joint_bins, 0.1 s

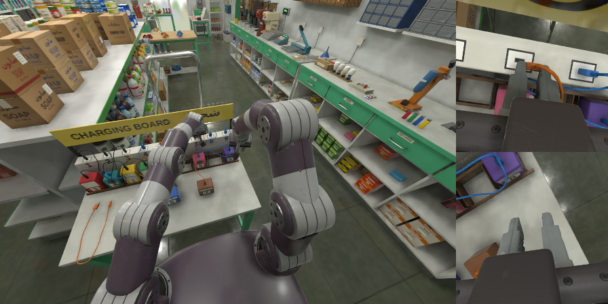R joints 1 11 23 101 -14 27 30, 501 -225 230, 33 -12 -94, -34 -94 0, 26. L joints -24 61 10 37 -17 44 32, 699 -40 190, 52 -1 -85, -1 -100 0, 16. Torso joints 710. Base. Camera 19 -24 784, 64 -19 -75, -29 -96 0

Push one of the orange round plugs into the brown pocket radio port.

128 128 128 128 128 128 128 70 130 124 131 132 128 125 127 0 128 128 128 128
